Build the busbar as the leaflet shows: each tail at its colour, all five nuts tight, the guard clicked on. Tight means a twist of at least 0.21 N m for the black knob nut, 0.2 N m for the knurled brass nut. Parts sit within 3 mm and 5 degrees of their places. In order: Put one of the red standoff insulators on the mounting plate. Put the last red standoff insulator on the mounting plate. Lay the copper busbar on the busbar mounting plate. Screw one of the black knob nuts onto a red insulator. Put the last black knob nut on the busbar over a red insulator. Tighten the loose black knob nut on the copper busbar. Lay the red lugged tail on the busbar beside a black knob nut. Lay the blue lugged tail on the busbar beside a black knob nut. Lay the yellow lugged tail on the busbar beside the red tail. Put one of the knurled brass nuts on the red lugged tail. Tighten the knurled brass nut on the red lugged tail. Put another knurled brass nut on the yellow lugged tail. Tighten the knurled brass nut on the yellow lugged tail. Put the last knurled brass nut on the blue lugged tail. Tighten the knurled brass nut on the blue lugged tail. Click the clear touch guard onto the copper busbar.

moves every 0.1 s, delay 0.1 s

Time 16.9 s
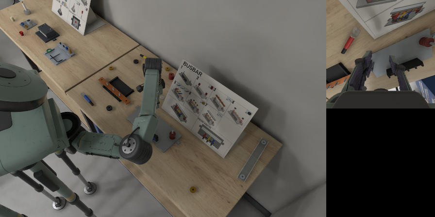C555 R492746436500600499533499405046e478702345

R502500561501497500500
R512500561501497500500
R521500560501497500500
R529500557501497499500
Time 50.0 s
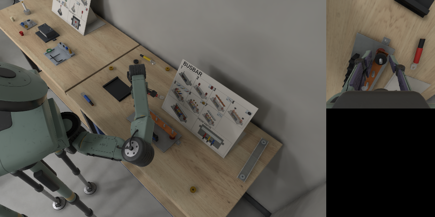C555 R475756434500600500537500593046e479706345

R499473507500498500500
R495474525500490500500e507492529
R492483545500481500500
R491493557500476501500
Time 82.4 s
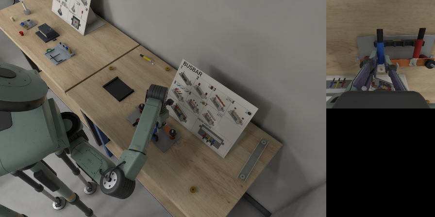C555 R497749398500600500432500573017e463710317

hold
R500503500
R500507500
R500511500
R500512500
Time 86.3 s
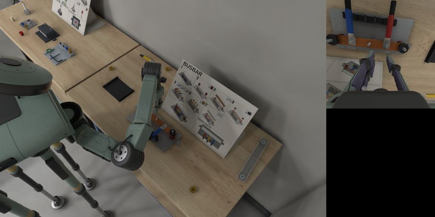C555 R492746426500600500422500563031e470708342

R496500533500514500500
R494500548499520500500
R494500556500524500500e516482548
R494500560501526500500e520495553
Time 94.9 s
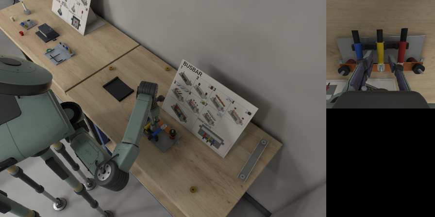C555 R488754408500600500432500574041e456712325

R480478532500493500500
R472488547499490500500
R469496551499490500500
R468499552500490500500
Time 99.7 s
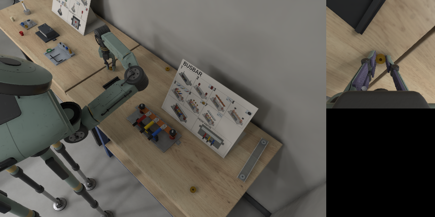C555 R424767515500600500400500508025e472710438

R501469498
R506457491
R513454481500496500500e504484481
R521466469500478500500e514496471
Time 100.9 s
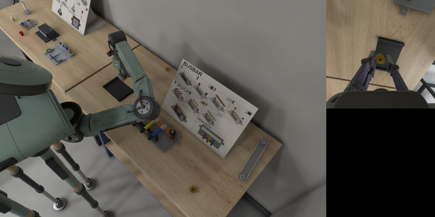C555 R453744472500600501453501412025e486708395

R534501450499460499500e493501440
R535500449499459500500e489503440
R535500449499459500500e483500442
R535501449499459500500e478498443
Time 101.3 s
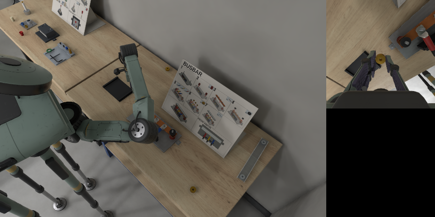C555 R468744451500600501511501401025e483709368

R533501450499460500500e476499449
R531502455499461500500e476499457
R527505462499464499500e479500467
R517509475499478499500e483497477
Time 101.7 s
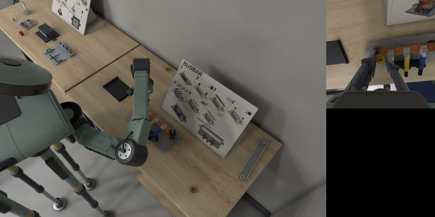C555 R481745430499600501565501424025e473709345

R510512486e489498486
R505509494
hold
hold
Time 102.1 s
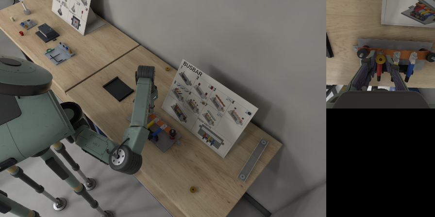C555 R485749424500600500574500433025e468709338

hold
hold
hold
R499500500
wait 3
R500503501
R500507501
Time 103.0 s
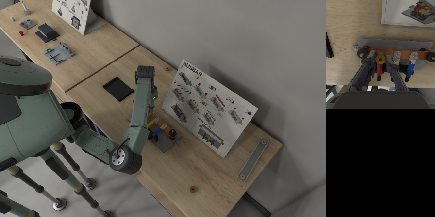C555 R485749424500600500574500432025e468709338

R500513500
R500515500500503500500
R500510500500518500500
R500504500500535500500
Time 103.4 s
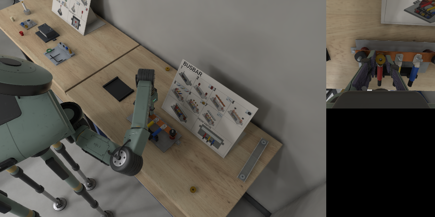C555 R485754425500600500570500429025e468711338

R500502500500543500500e489479498
R500502500500541500500
R500502500500526500500
hold
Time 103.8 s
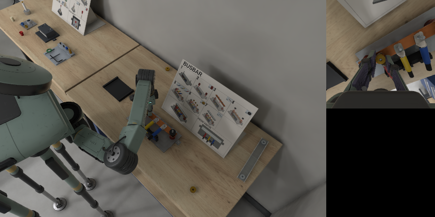C555 R485754425500600500521500402025e465704337

R500502500500502500500
hold
R500502500500500500510
R500502500500500500506
hold
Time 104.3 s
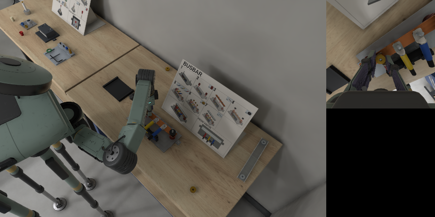C555 R485754425500600500517500401026e464703337

hold
R500499500500497500500
R500499500500483500500
R500499501500468500500e507513500
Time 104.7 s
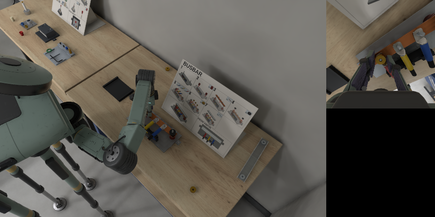C555 R485755425500600500522500402031e465705337

R500499501500461500500
R500499500500463500500
R502500497500477500500
R505500497
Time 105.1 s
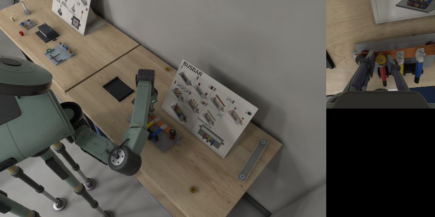C555 R485754425500600500565500424031e468710338

R511500506500499500500
R516500514
R510500515
R496500509
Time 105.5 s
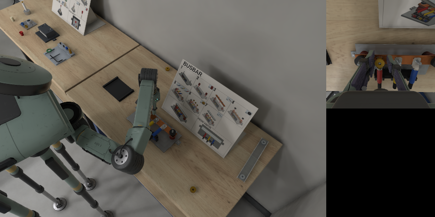C555 R489754427499600500571501429032e470712341

R478500490
R469500473e479502471
R479500474e481502475
R500500488
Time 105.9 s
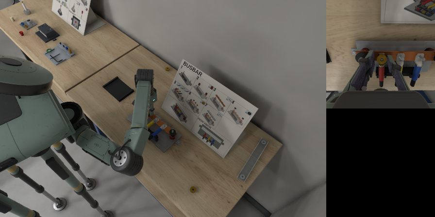C555 R482754423501600500570500429032e467712336

R521501510
R530501527
R520501525
R501500514
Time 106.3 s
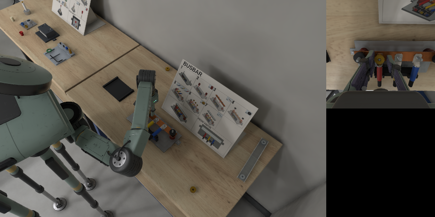C555 R487754426499600500571501429032e470712339

R479500490
R469500473
R478500473
R499499488
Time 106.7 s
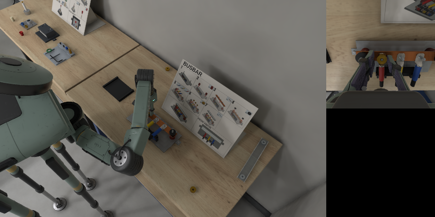C555 R483755423500600500570500429032e467712336

R521500510e508496512
R531501527
R520501526
R501501514
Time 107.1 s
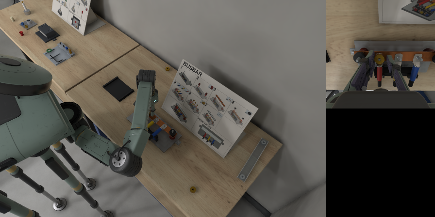C555 R487754426499600500570501429032e469712339

R479500490
R469499472
R478500473
R499500488
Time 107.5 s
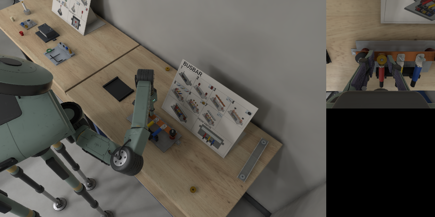C555 R483755423501600500570500429032e467712336

R522501511
R531501527e521495529
R520500525e516492525
R499500512
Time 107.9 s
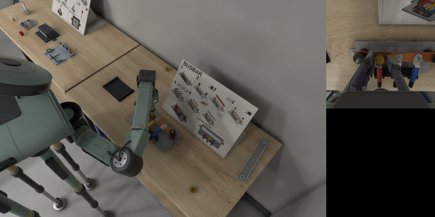C555 R488755426499600500570501429032e470712340

R479499491
R470500473
R478500473
R498499487
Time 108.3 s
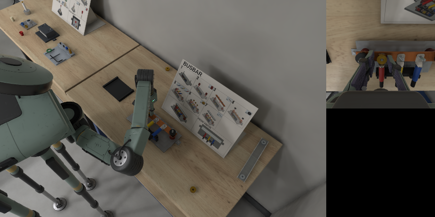C555 R483755423501600500570500429032e467712336

R516500505
R521501518
R512501518
R497501511
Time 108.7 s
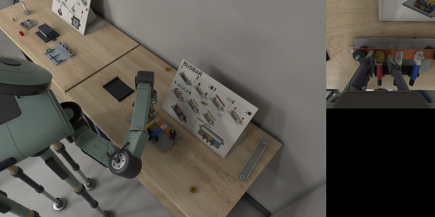C555 R486755424500600500570501429031e468713337

R484500495e493497493
R479499483e484499480
R486499482
R501500489
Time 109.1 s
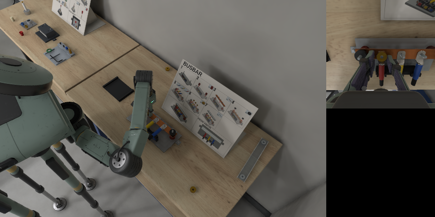C555 R482755423500600500570500429032e467712335

R516501504
R521501518
R513500519
R498500511
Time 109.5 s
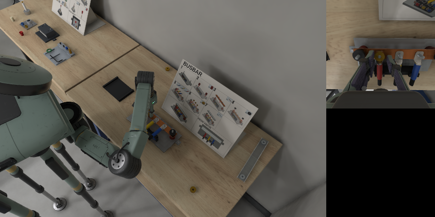C555 R485755424499600500570500429032e468713337

R484500495
R478500483
R486500482
R501500489
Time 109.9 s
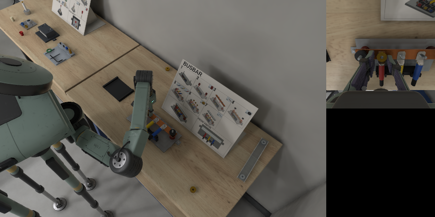C555 R482755423500600500570500429032e467712336

R516501504
R521501517e513495518
R513500519
R498500512
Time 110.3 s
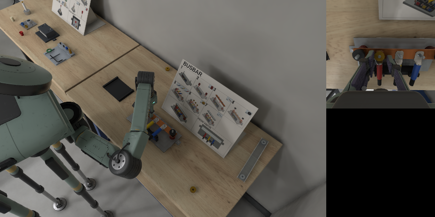C555 R485755424499600500571501429032e468713337

R487500499
R479501484
R485500482
R501500489
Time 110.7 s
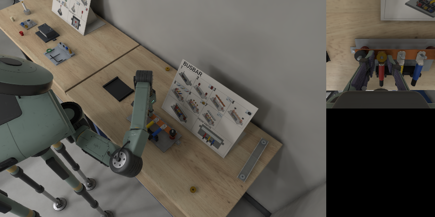C555 R482755423501600500570499429032e467712336

R513501502
R516500512
R511500512500497499500
R503501507500495499500
